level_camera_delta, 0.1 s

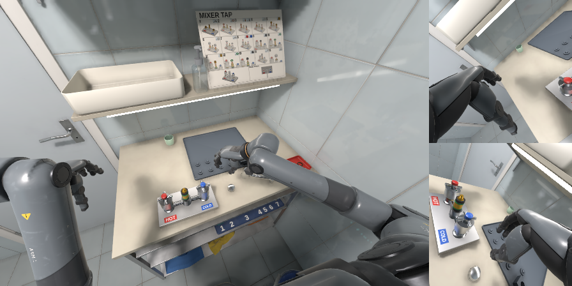R 43 521 411, -13 99 6, -82 -14 55, 41, tips 17 18 124, 26 75 125, 6 76 125, -13 40 66. L -368 409 249, 0 100 0, 26 0 -96, 96, tips 17 13 122, 29 -106 123, 6 -107 125, -18 -107 121. Base. Camera 681, 0 68 73, 100 0 0

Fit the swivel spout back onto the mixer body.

R545518524502485504501t500500500i500500500m500500500r500500500 L500500500500500500500
